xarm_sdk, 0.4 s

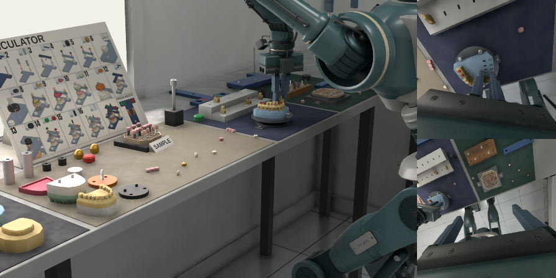R 325 -136 291, 0 0 -100, 0 -100 0, 110. L 330 122 69, -1 0 -100, -41 -91 0, 13. Base. Camera -822 1534 553, 67 -67 -31, -70 -71 0
right.set_servo_cartesian([325.3, -135.5, 290.8, -180.0, 0.0, -0.1])
right.set_gripper_position(850)
left.set_servo_cartesian([330.3, 122.0, 68.8, 179.8, 0.5, -24.3])
left.set_gripper_position(101)
base.move(0.0, 0.0, 0.0)

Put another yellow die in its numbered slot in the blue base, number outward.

left.set_servo_cartesian([330.4, 122.9, 58.7, 179.9, 0.5, -24.3])
left.set_gripper_position(62)
